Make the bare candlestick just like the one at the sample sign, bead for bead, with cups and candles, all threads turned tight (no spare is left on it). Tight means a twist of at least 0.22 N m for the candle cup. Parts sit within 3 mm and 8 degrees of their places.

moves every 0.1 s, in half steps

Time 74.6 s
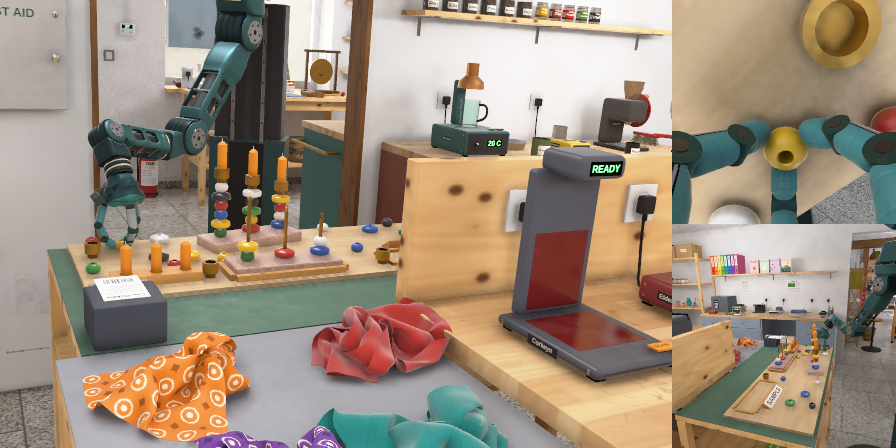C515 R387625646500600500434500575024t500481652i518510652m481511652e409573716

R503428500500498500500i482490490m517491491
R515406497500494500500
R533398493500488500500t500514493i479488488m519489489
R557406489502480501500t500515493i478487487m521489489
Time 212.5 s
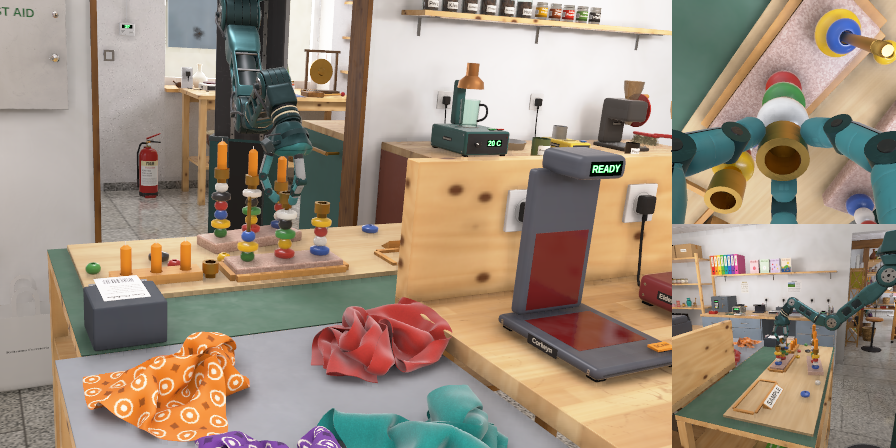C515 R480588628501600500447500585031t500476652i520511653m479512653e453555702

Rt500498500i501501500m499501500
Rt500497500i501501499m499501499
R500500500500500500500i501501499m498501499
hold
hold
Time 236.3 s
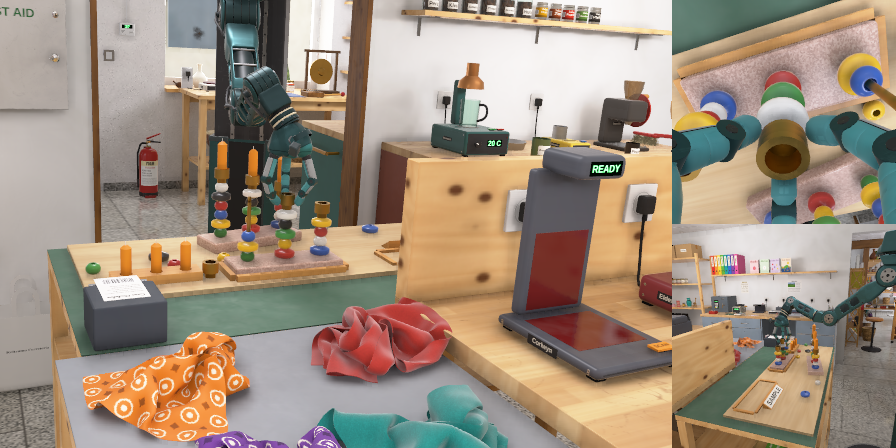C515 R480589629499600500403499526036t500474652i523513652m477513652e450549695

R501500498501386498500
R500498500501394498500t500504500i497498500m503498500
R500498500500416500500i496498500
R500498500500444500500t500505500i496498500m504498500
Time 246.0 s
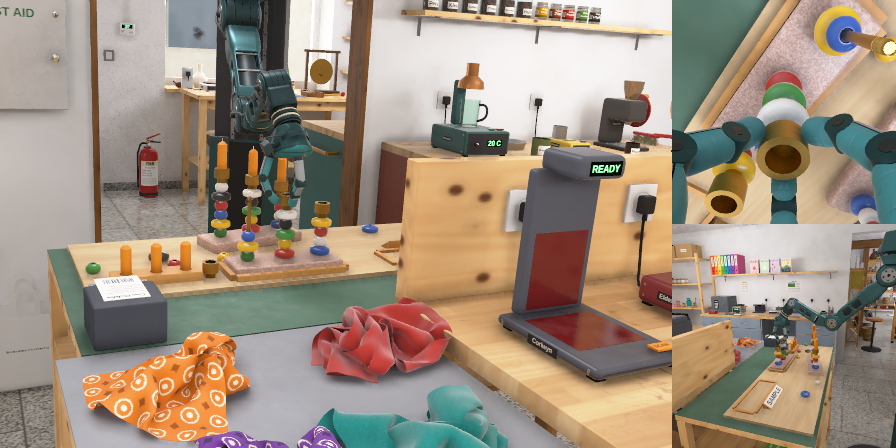C515 R480589628500600500448500585031t500476653i520512653m479512653e453555702

R501500498499498502500t500498499i502501499m499501499
R502500501500468500500t500497500m498501500
R499500502502438501500i502501499m498501499
R499502502502410501500i502501500
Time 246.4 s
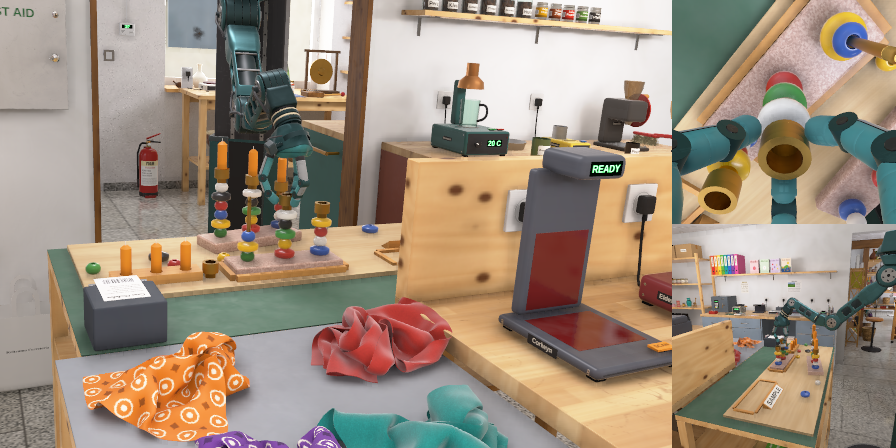C515 R480590629500600500432500574036t500473653i522513652m477513653e452554701

R498500499500394500500
R498500499501388498500
R498500499501386498500
R501500498501384498500
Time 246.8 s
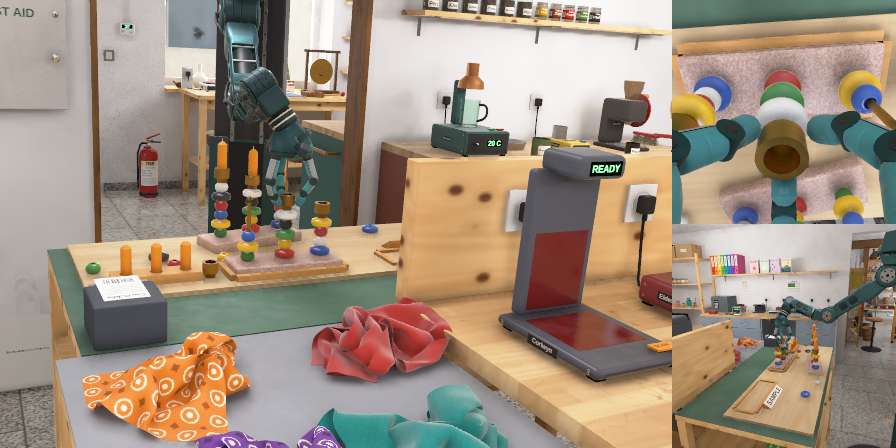C515 R480590629499600500400499504038t500473653i523513652m476514652e450545692

R501498498500396497500t500505500i496498500m504498500
R501496498500418497500
R500500500500446500500t500506500i496498500m504498500
R499500502500474500500t500500499i496498500m501500500
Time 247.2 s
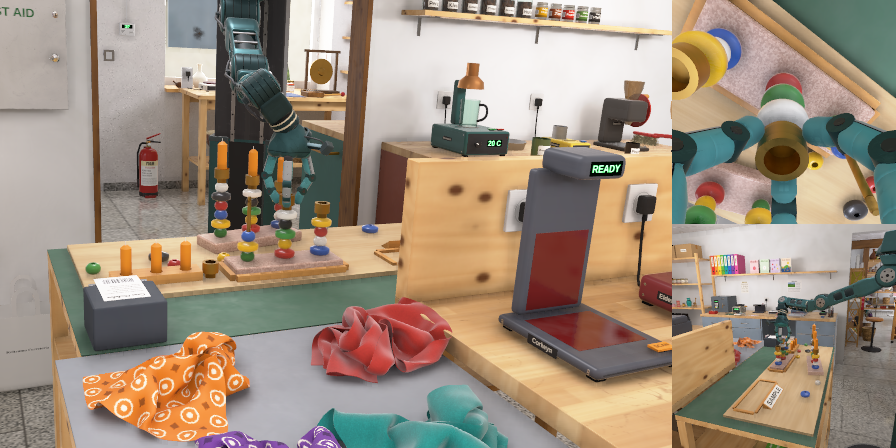C515 R481590628500600500416500446031t500476653i520511652m478513653e452527683

R499500502500504500500i496498500
R497500500500532500500t500506498i496498498m505497498
R497500500502560501500t500510497i492495496m510494496
R499500502500586500500t500512496i489494494m512493494
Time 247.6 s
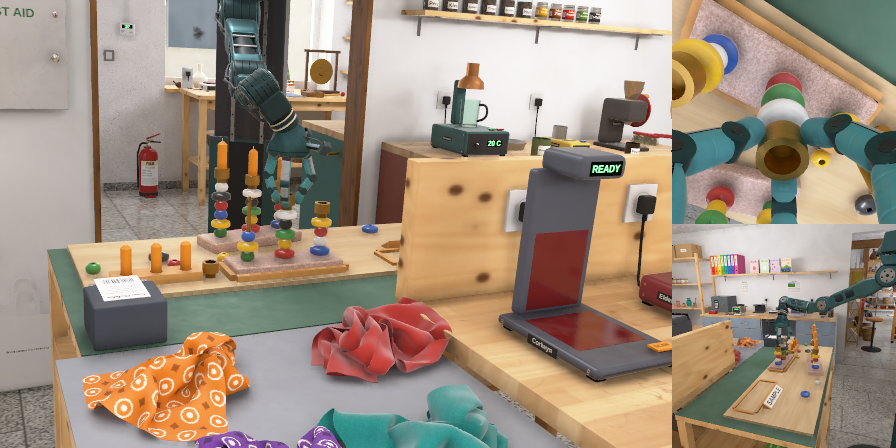C515 R480590628500600500407500462029t500477653i519511652m479512652e451534686

R499500502500604500500t500512496i487493494m513492494
R499500502500612500500t500512495i487493493m514492493
R499500502500614500500
R499500502499614502500t500512495m513493494
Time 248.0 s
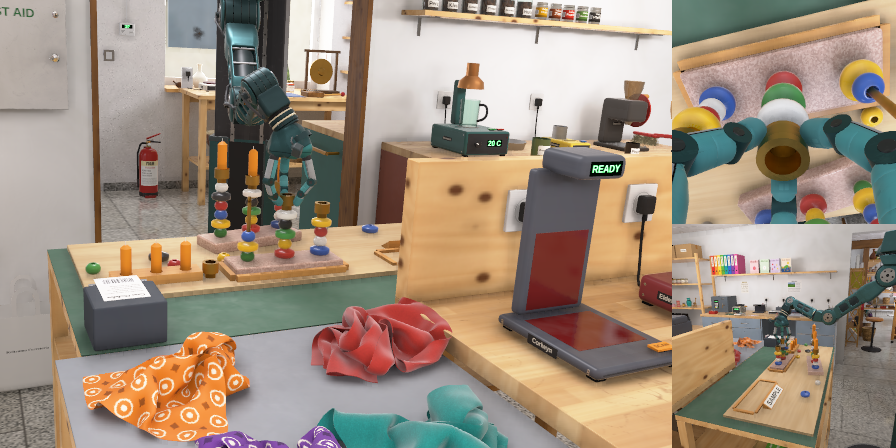C515 R480590628500600501408500539028t500478653i518511652m480512652e450550697

R502500501499606502500t500508497i492496496m508495496
R502500501499586502500t500501500i499499500m502499500
R502498501497558500500t500499500i501500500m499500500
R500500500500528500500t500498500i501501500m499501500
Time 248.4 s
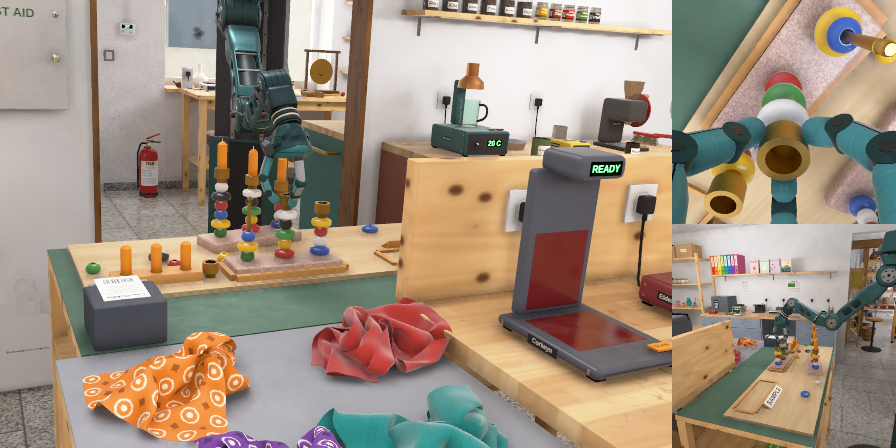C515 R480589628500600500447500585031t500476653i520512653m479512653e453555702

R500500500500500500500t500498499i501501499m499501499
R500500500500472500500t500498500i501501500m498501500
R500502500499444502500t500498500i502501500m498501500
R500502500500414503500m499501500
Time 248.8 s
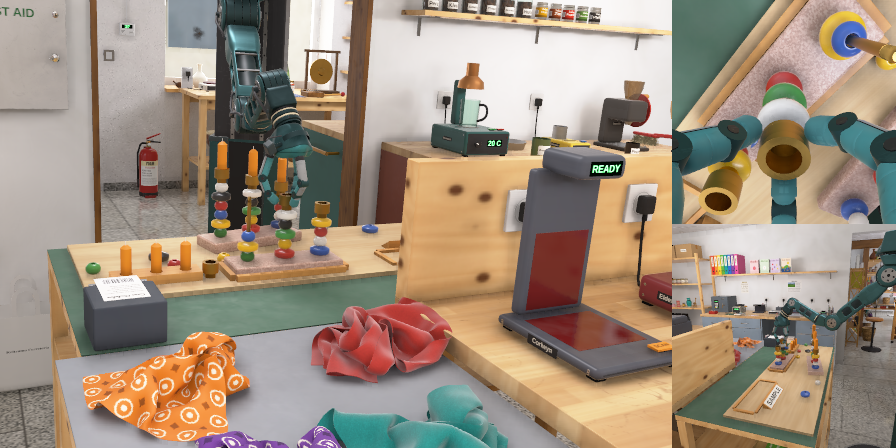C515 R480590629500600500434500575035t500474653i522513652m477513652e452555702

R500500500502394501500t500498500i502501500
R498498499501386498500t500499500
R500498497501386498500
R500500497501386498500
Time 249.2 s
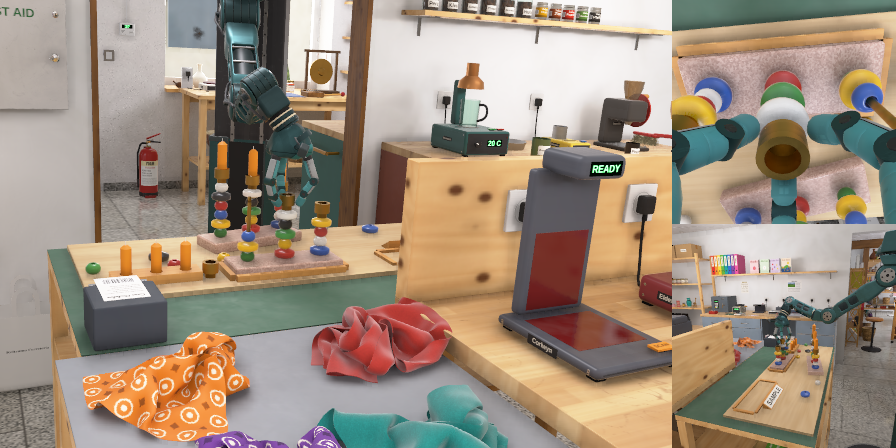C515 R480590629499600500400499506038t500472653i523514652m476514652e450545693

R501500498501394498500t500505500i496498500m503498500
R500498500500414497500m504498500
R500498500498442499500t500506500i496498500
R499500502500472500500t500501500i496498500m499500500
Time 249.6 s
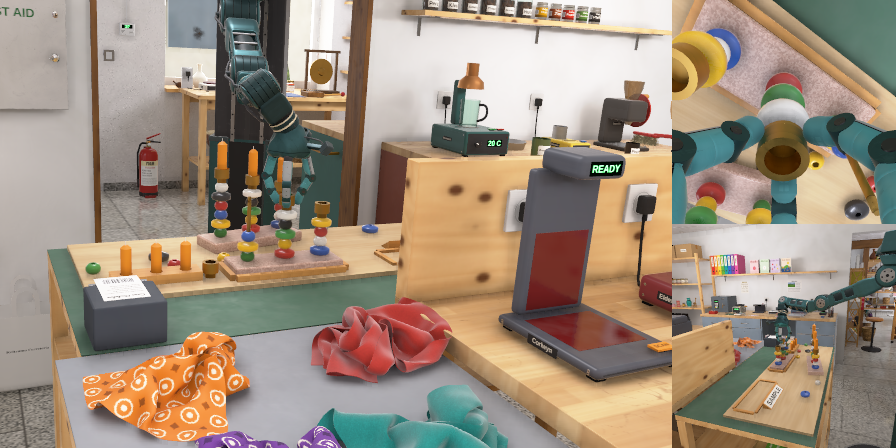C515 R481590628500600500416500446032t500476653i520512652m478512653e452528684

R499500502502500501500i496497500
R498500499500530500500t500505498i496498498m505497498
R497500500500558500500t500509497i492495496m510494497
R499500502500584500500t500512495i490494494m513493495
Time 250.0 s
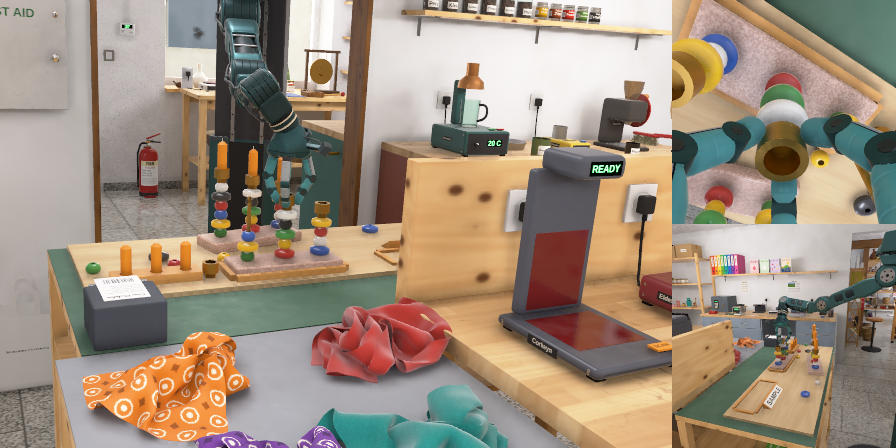C515 R480590628500600500410500455030t500477653i519511653m478512652e451534686

R499500502500602500500t500513495i488493494m513492494
R499500502500610500500
R500500500500614500500t500509496i491495496m509495496
R500500500500616500500t500510496i490494495m510494496
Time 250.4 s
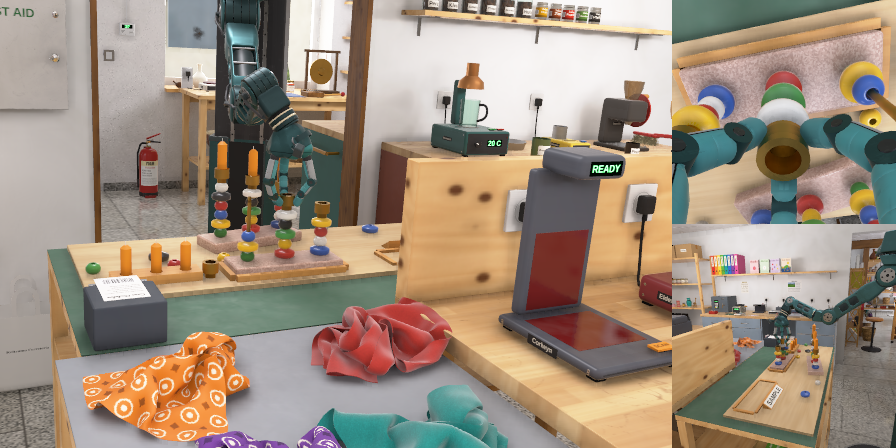C515 R480590628500600501407499536028t500478653i519511652m480512652e450550696

R499500502498608499500t500507497i493496497m507496497
R502500501498588499500t500502499i498499499m502499499
R503500502500562500500t500499500i501500500m501500499
R502500501499532502500t500498500i501501500m500500499
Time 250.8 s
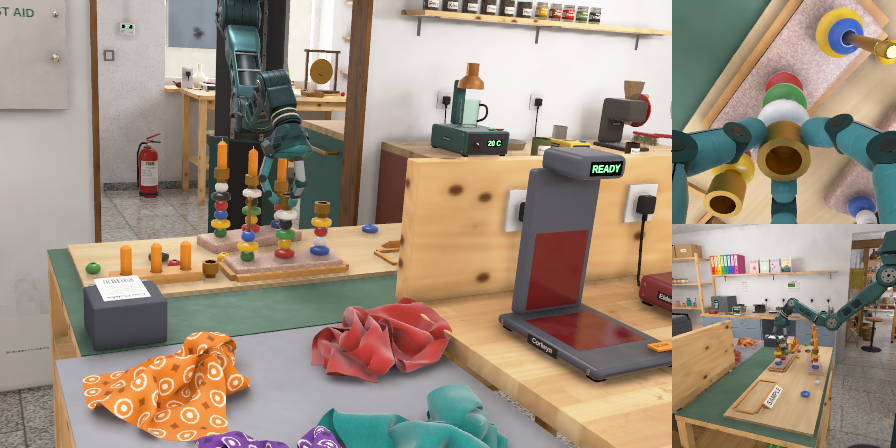C515 R480590628501600500447500585030t500477653i520511652m479512652e453555702

Rt500498500i501501500m499501500
Rt500498500i502501500m498501500
R500500500t500497500i503501500m497502500
R500500500502494501500m498501500
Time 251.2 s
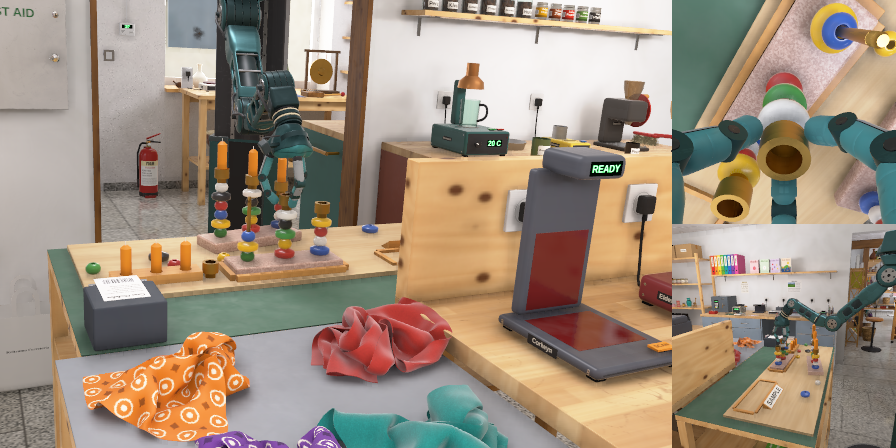C515 R480590628500600499451501587034t500475653i521512652m477513652e453556703

R500500500502478501500m499500500
R500500500500458500500
R497500500500434500500
R498500499501416498500
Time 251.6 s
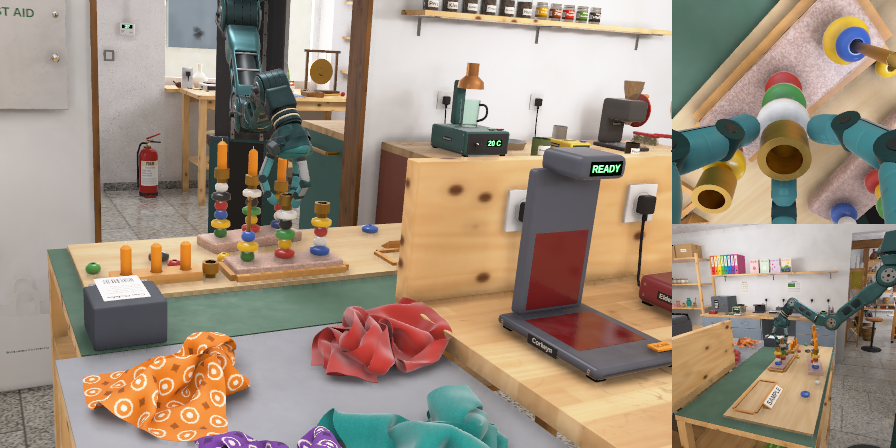C515 R480590629499600500428500569038t500473653i523513652m476514652e452554701

R498500499501410498500
R500500500500408500500
R500498500500408500500
R501498498501414498500t500504500i497498500m503499500
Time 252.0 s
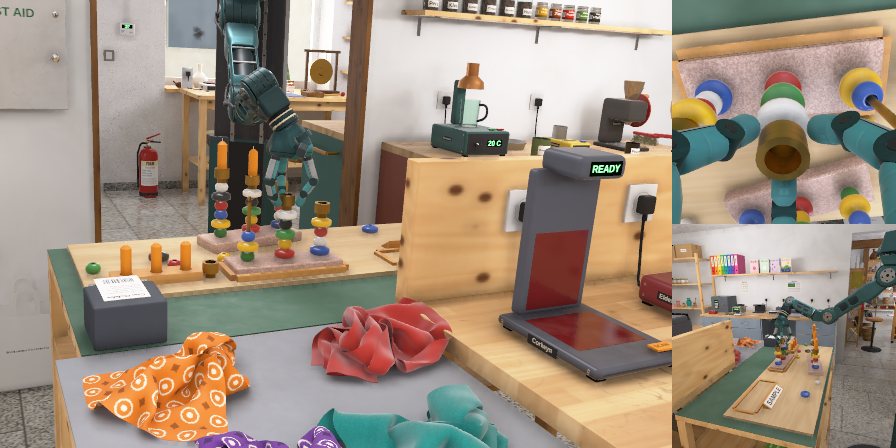C515 R480590629499600500401499510038t500473653i523513652m476514652e450546694

R501498498501432498500t500505500i496498500m504498500
R500500500500452500500t500505500i496498500
R499500502500476500500t500505500i496498500m504498500
R499500502500498500500t500503499i497498499m502499499
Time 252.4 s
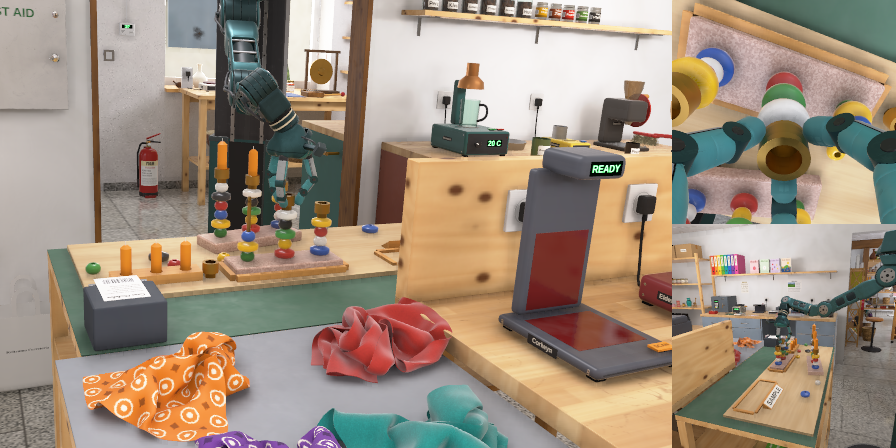C515 R481590628500600500404500473031t500477653i520512653m479512653e451538688

R498500499500522500500t500512494i485491492m515492493
R498500499500544500500t500522488i474485483m526485484
R497500500500568500500t500525486i470482479m530483480
R497498500500584500500
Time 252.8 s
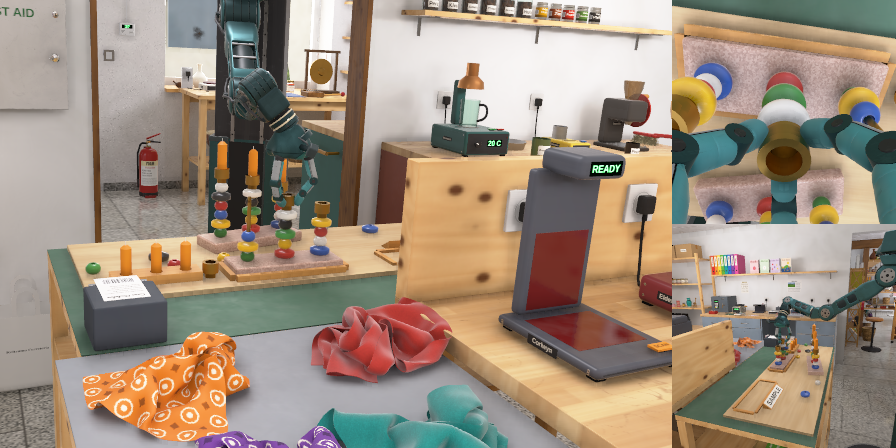C515 R481590628500600500400500494027t500479652i519511651m480511651e450544692

R499498502500590500500
R499498502500592500500
R499498502499594502500
R499498502499590502500
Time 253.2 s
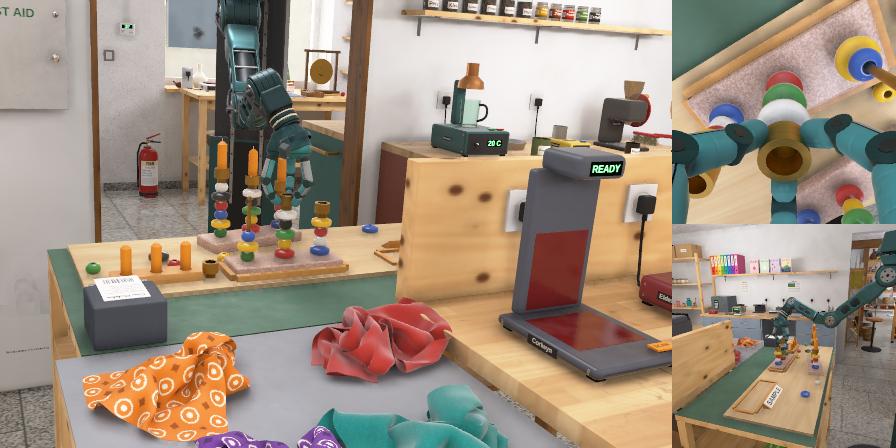C515 R480590628500600501421499561027t500479652i518511651m481511651e451553700

R500498500497574500500
R500498500498552499500
R500498500500528500500
hold
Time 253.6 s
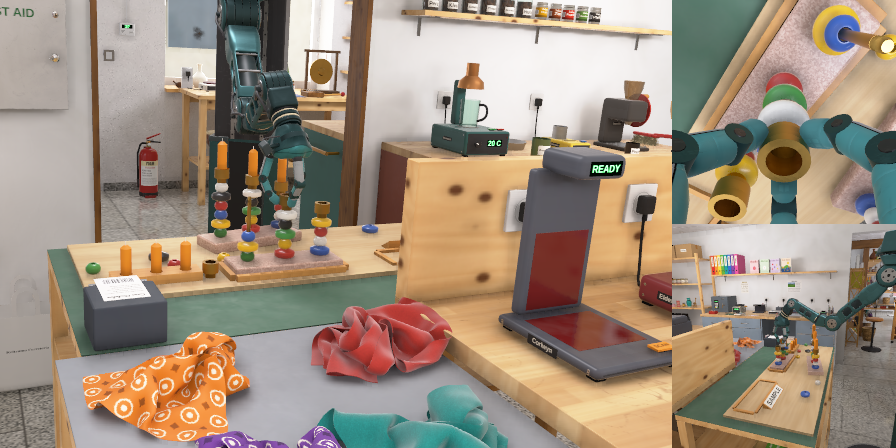C515 R480590628500600500449500586027t500479652i517510651m479512652e453556703

Ri473484481
hold
R503498502500504500500t500516493i482490490m521488489
R503498502500506500500t500504498i495497498m505497498
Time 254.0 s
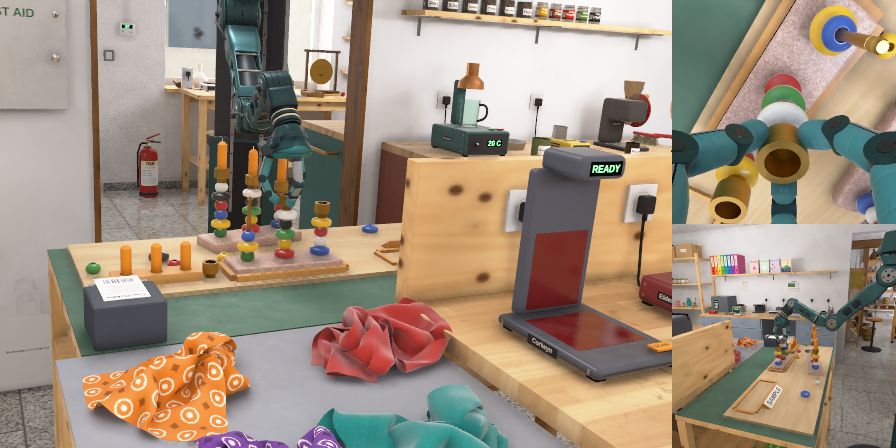C515 R480590628500600500450500586027t500479652i517510651m479512652e453556703

Rt500499500i501500500m499500500
Rt500498500
Rt500498500i501500499m499500500
Rt500498500i501500499m498501500
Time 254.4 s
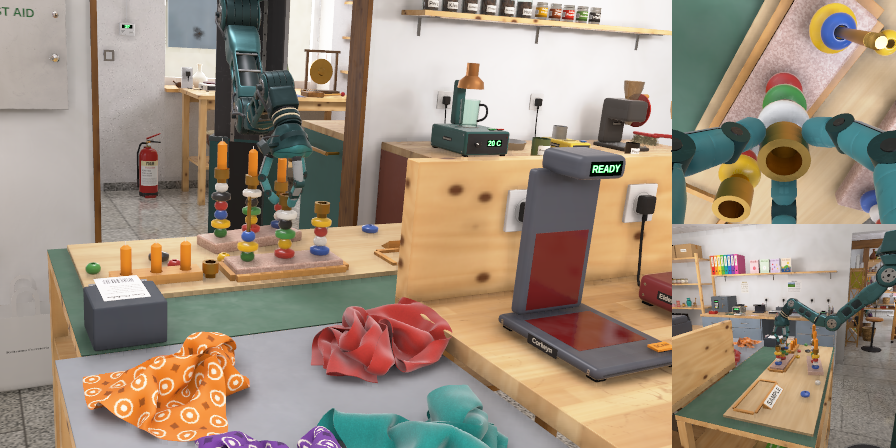C515 R480590628500600500452500588032t500477652i520512652m477513652e454556703

Rt500497500i501501499
hold
Rt500499500m501500500
R502490501
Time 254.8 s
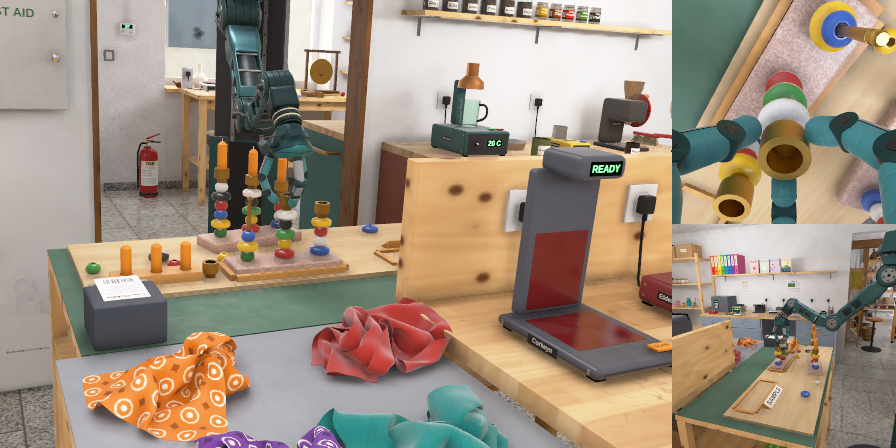C515 R480590628500600500452500588037t500474652i522513651m475514652e454556703

R503460502500496500500
R511434512500490500500
R536428532500482500500
R559438555502472501500t500499500i501501501
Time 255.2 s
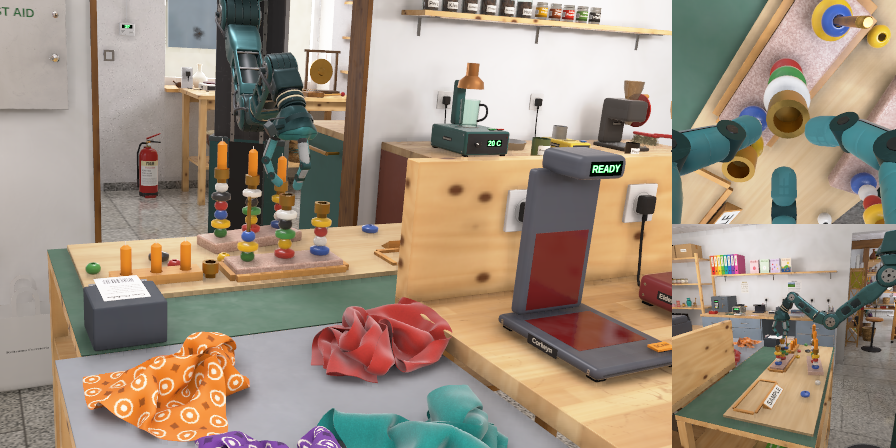C515 R484579631500600500446500584036t500474652i522513651m476514652e456553701

R574452567502466501500t500498500i502501501m499500500
R579464571500464500500i502501501
R581470572500464500500
R579472571502464501500i501501500
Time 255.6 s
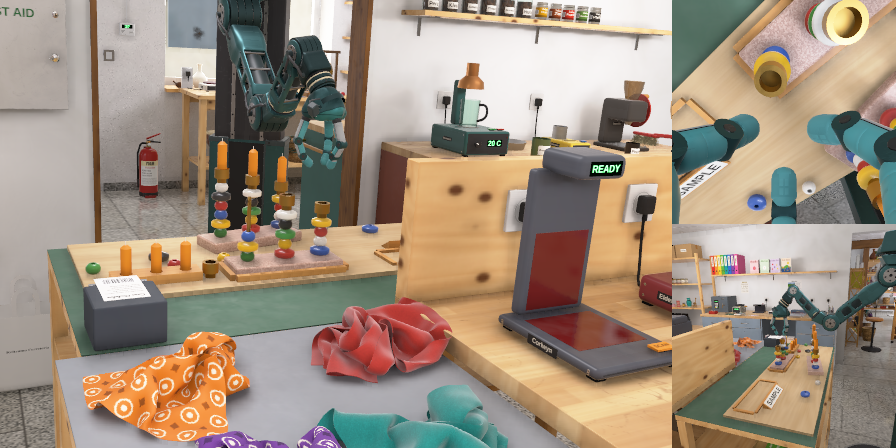C515 R498571644500600499429500570039t500472652i523513652m476514652e464553705

R581472572503462500500
R581472572501462498500
R581472572500464500500
R579474574502464501500
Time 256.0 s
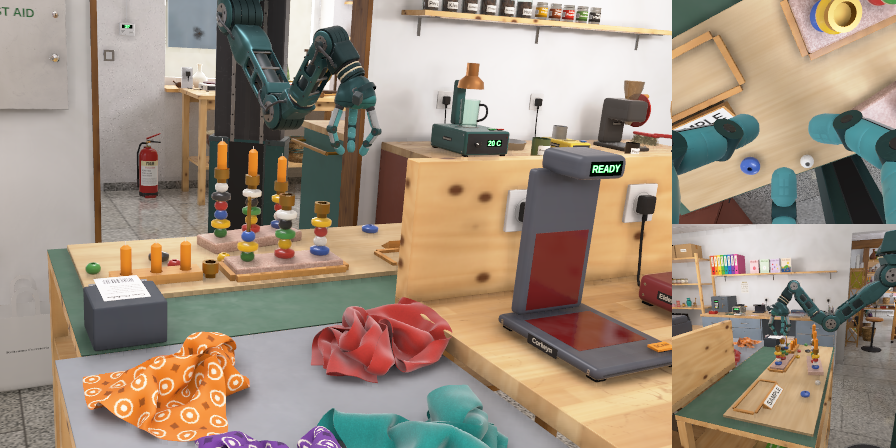C515 R517564661500600499411500546039t500472652i524514652m476514652e473552709

R579474574503464500500
R581472572501464498500
R579472571501462498500
R579472571500462500500
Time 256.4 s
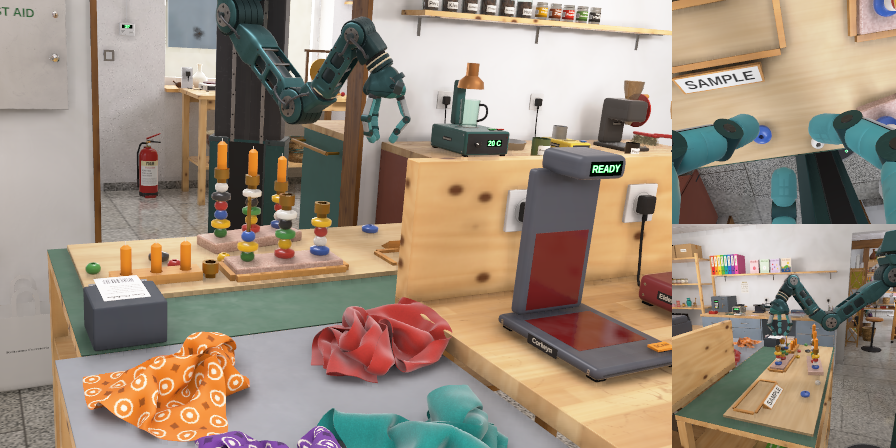C515 R533559676500600500402500520039t500472652i524514652m476514652e484548713

R579474574500464500500
R578478570501466498500
R565492560501470498500
R546502542501478498500
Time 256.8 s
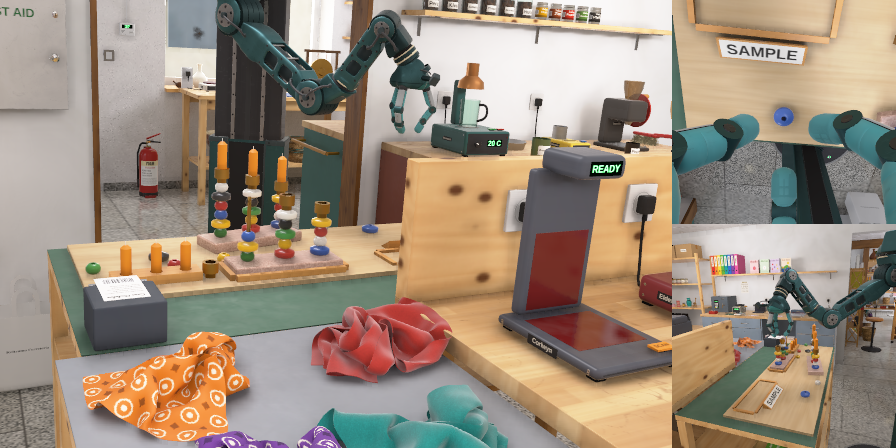C515 R549555690499600500400499495039t500472652i524514652m476514652e493542718

R524504522
R506502505500496500500
R498500499
hold
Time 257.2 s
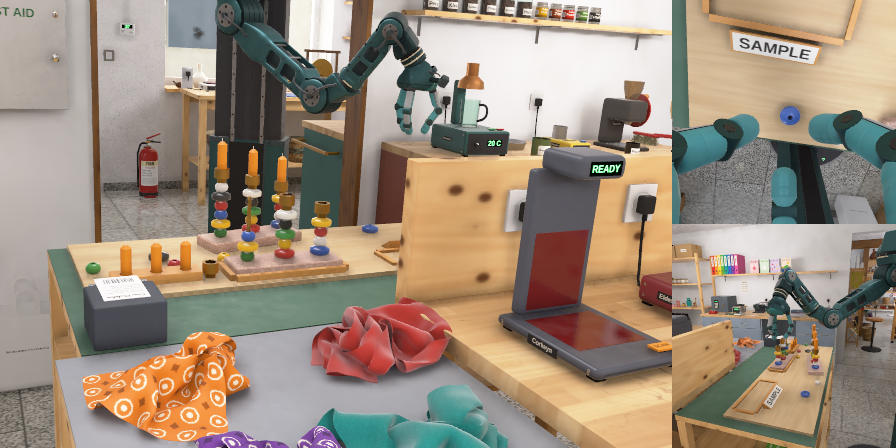C515 R552555693499600500401499490039t500472652i524514652m476514652e495542720

B500500499
B500500494
B500500485
B500500474
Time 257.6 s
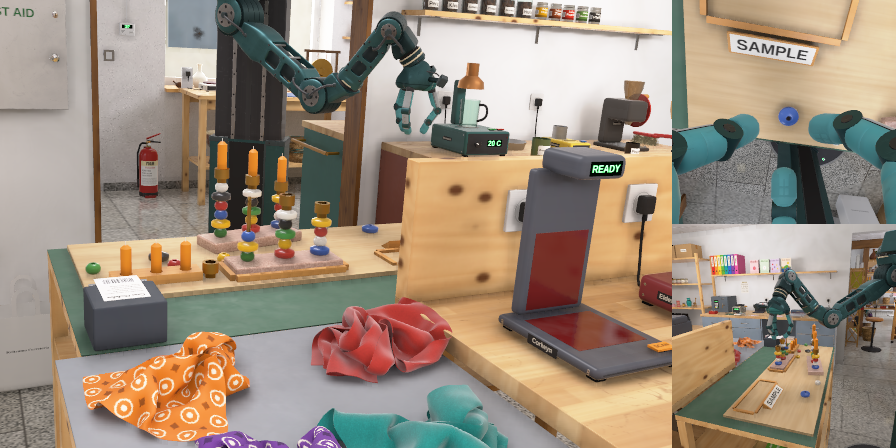C515 R551555691499600500400499492039t500472652i524514652m476514652e494542719

R497500498 B500500464
B500500455
R497500498 B500500447
B500500440
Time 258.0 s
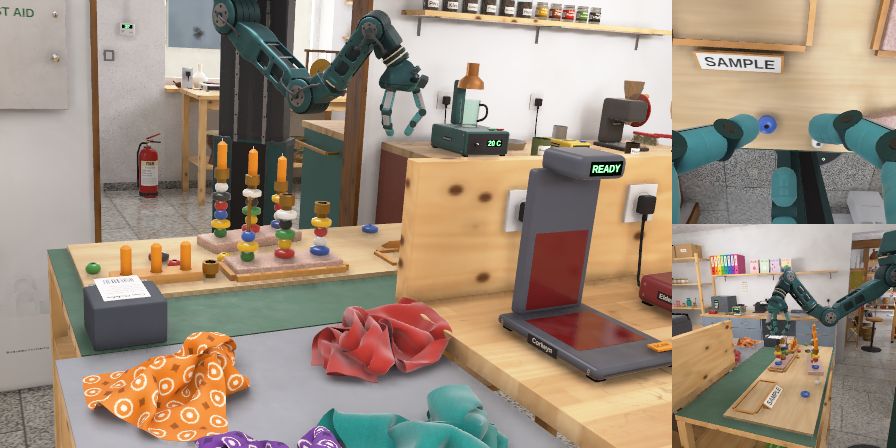C515 R538555678499600500400499504039t500472652i524514652m476514652e485542712

B500500433
R497500500501502498500 B500500427
B500500423
B500500420
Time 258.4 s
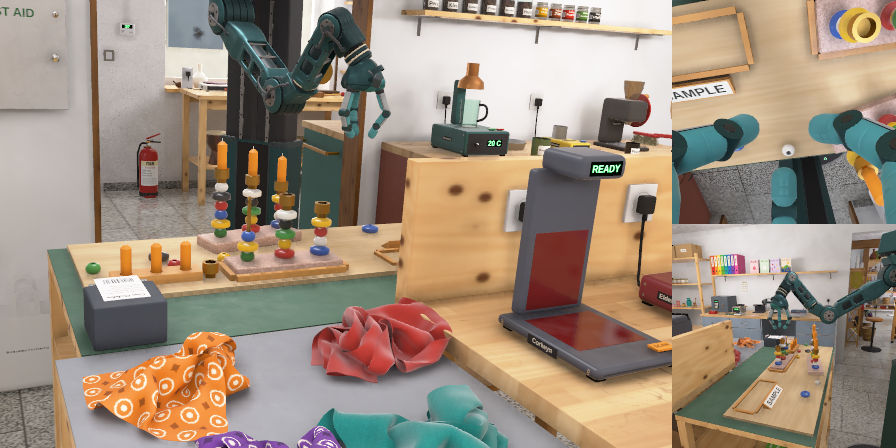C515 R515555659500600500403500526039t500472652i524514652m476514652e470542704

R498498499 B500500417
B500500415
B500500415
B500500417
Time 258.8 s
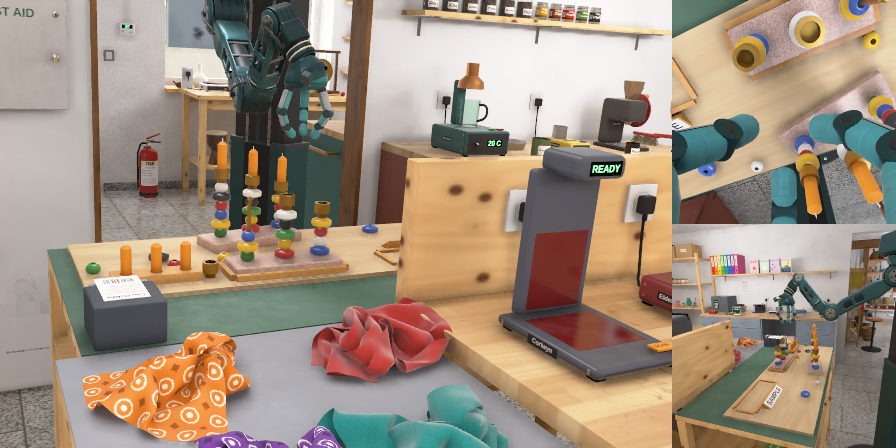C515 R483555644500600500412500548039t500472652i524514652m476514652e450542698

B500500420
B500500423
R502500501 B500500428
B500500434
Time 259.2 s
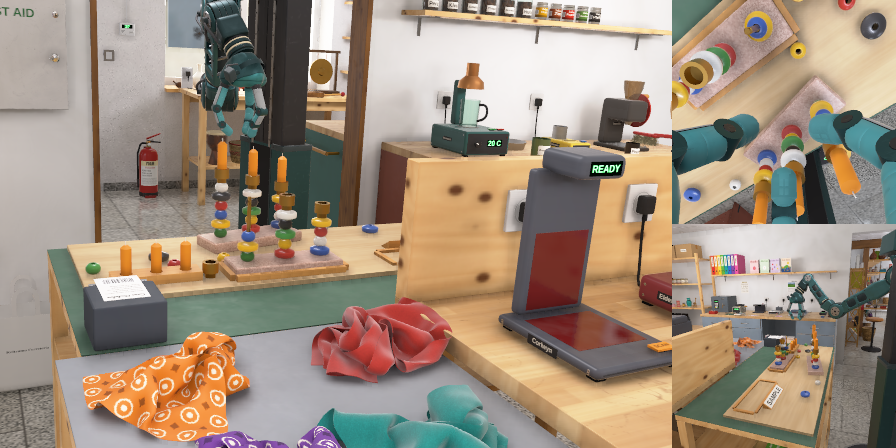C515 R450555637500600500426500567039t500472652i524514652m476514652e431542697

B500500441
B500500448
B500500457
R503500500 B500500466
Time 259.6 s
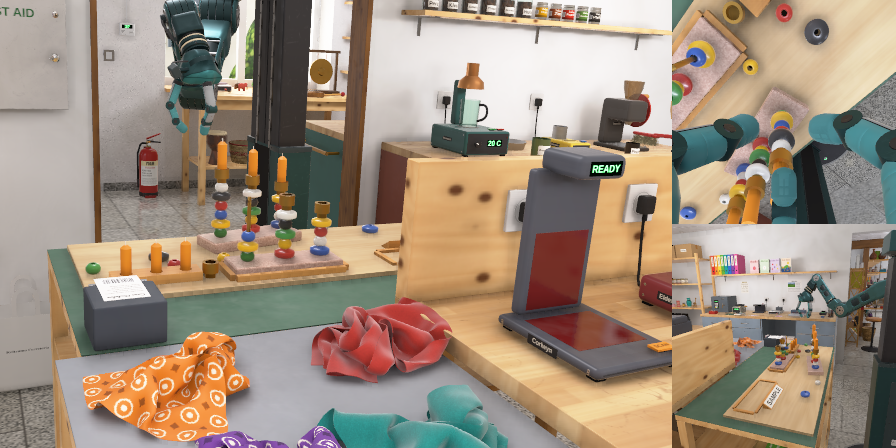C515 R428555637500600500437500578039t500472652i524514652m476514652e418542699

B500500476
B500500485
R503498500 B501500494
B507500499
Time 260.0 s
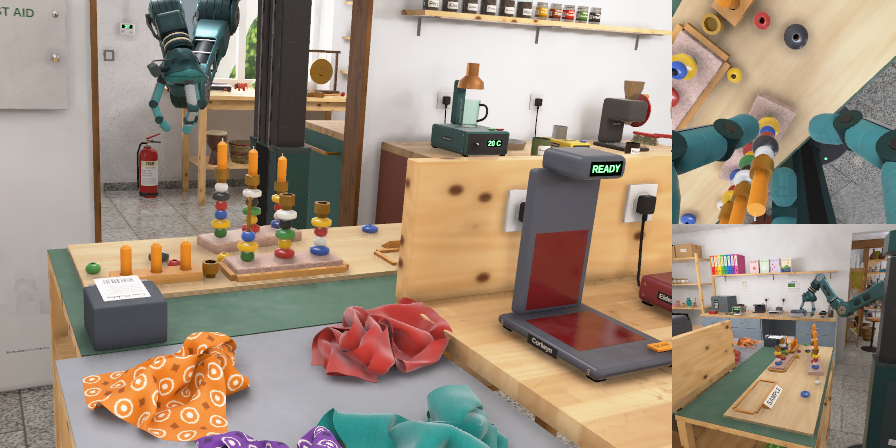C515 R421555637500600500441500581039t500472652i524514652m476514652e414542700

B518500501
R496502499500498500500 B531500501
B541500501
B550500501
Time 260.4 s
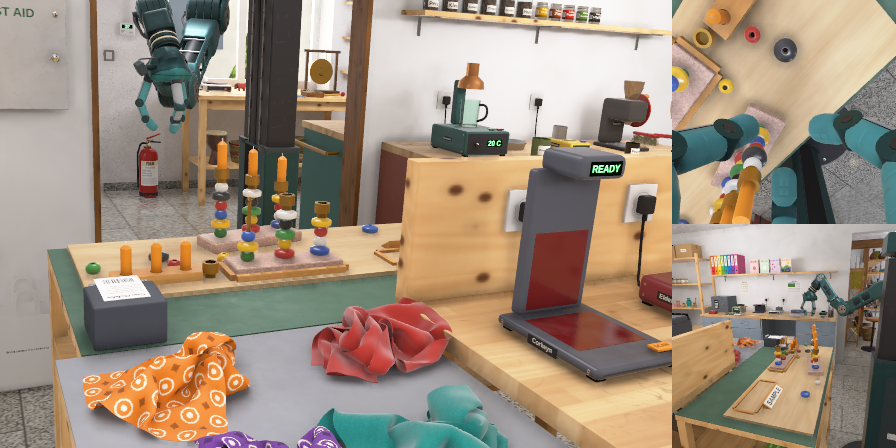C515 R412555633500600500440500580039t500472652i524514652m476514652e404542695

B558500501
B564500501
B567500500
B569500500
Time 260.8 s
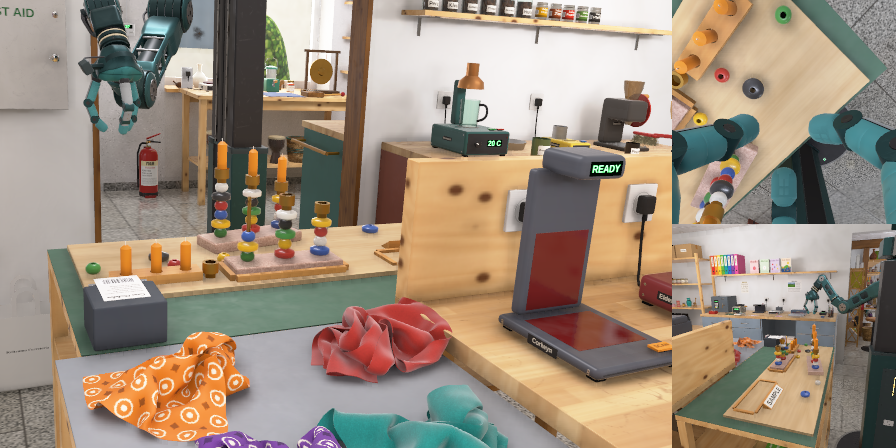C515 R389555621500600500440500580039t500472652i524514652m476514652e381542684

B568500500
B565500501
B560500500
B554500500
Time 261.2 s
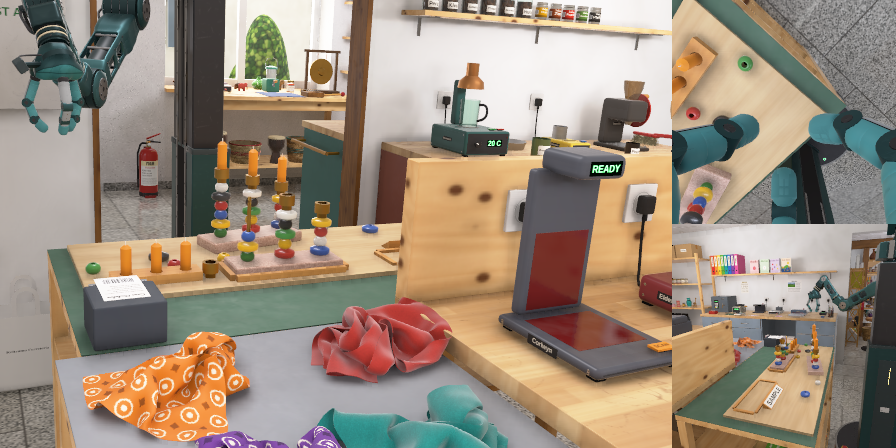C515 R363556609500600500440500580039t500472652i524514652m476514652e356542672

B545500500
B535500501
B523500500
B512500500
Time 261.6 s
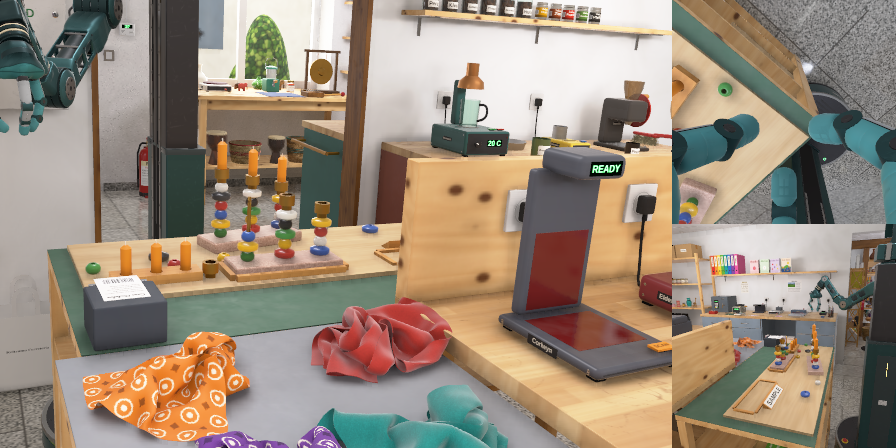C515 R349556602501600500440500580039t500472652i524514652m476514652e342542665

B503500503
B499500510
B499500520
R503500500 B500500530
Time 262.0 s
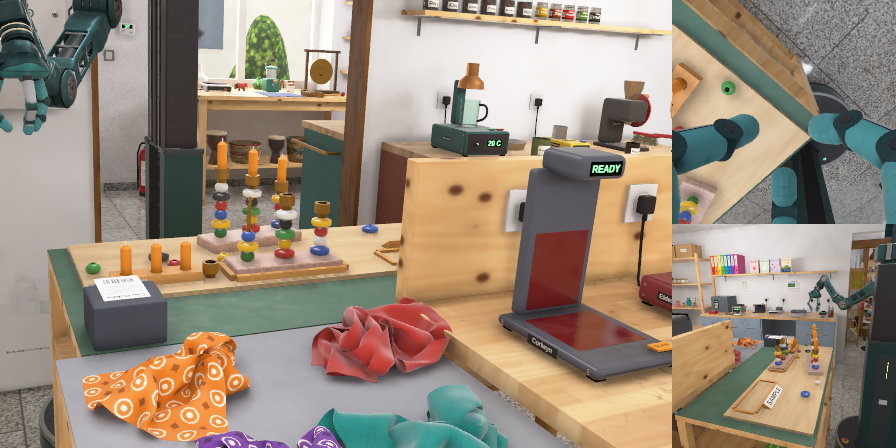C515 R354555602500600500438500578039t500472652i524514652m476514652e344542664

B500500540
B500500548
R503500500 B500500556
B500500563
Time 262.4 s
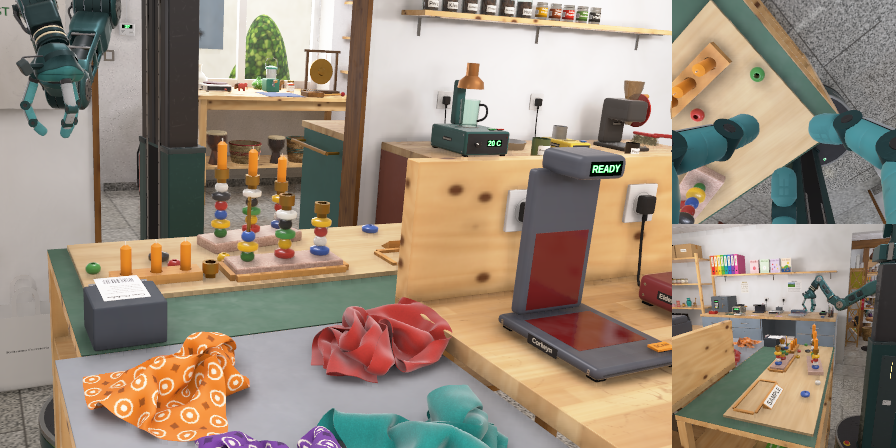C515 R372555601500600500428500569039t500472652i524514652m476514652e355542662

B500500569
B500500574
B500500578
R500500500 B500500582
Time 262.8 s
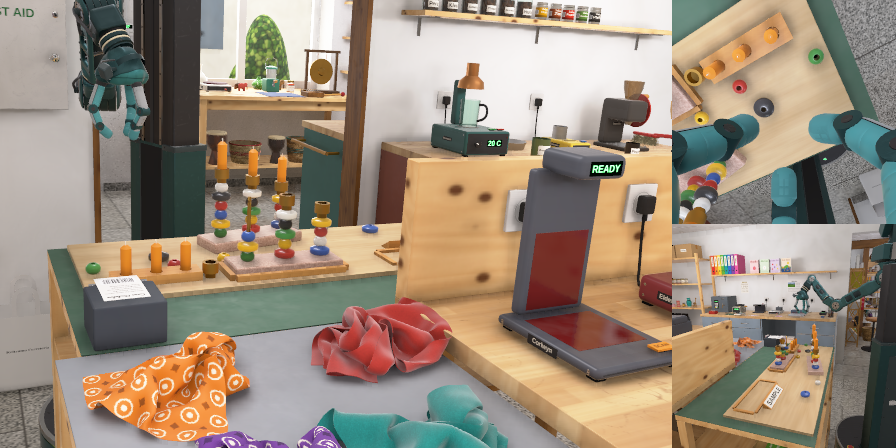C515 R403555606500600500415500552039t500472652i524514652m476514652e373542662

B500500584
B500500585
B500500584
B500500583
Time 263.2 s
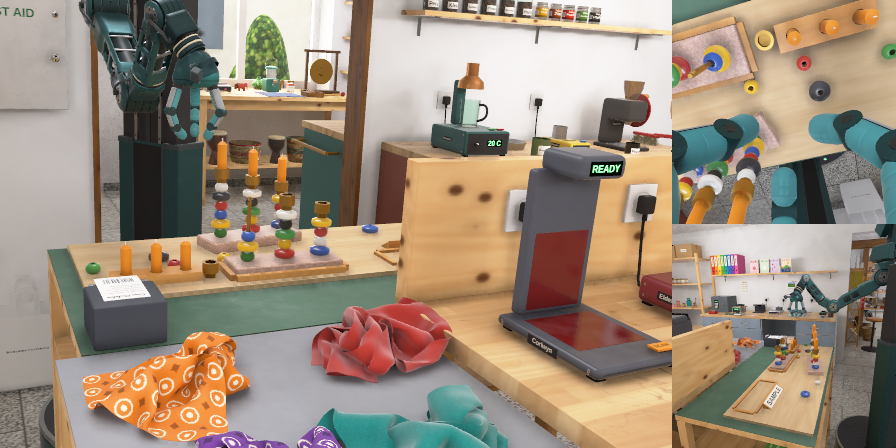C515 R432555618500600500406500533039t500472652i524514652m476514652e393542667

B500500580
B500500577
B500500571
B500500565
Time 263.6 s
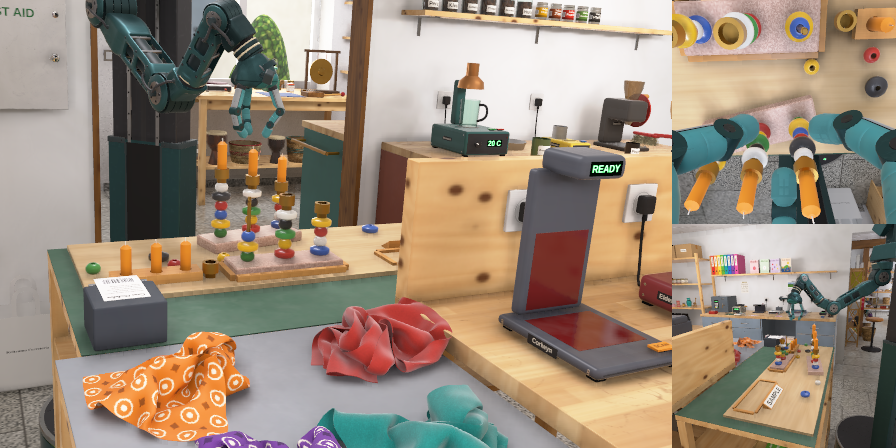C515 R463555639500600500400500508039t500472652i524514652m476514652e410542675

B500500558
B500500551
R496498499 B500500543
B500500534
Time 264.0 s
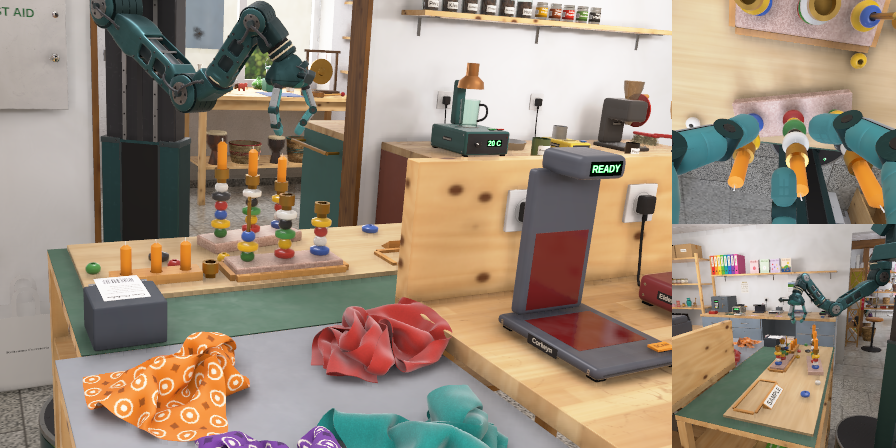C515 R478555656500600500400500493039t500472652i524514652m476514652e421542683

R497500498 B500500524
B500500514
hold
hold
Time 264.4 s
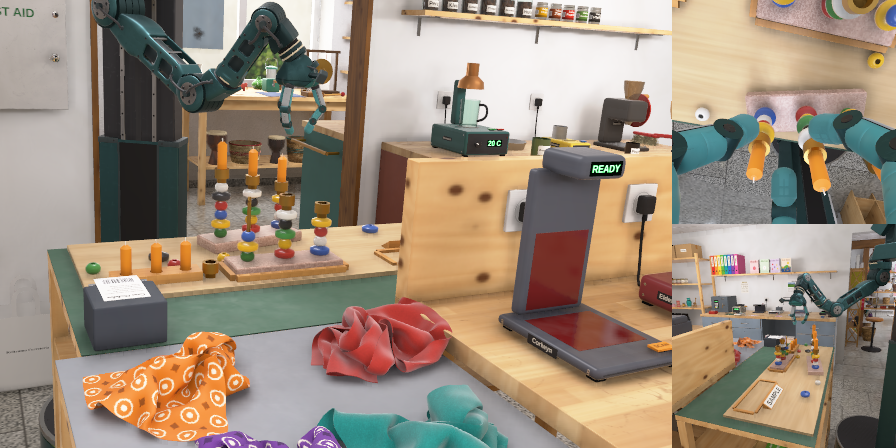C515 R482555661500600500401500488039t500472652i524514652m476514652e423542686

R498500499
hold
hold
hold
R500502500
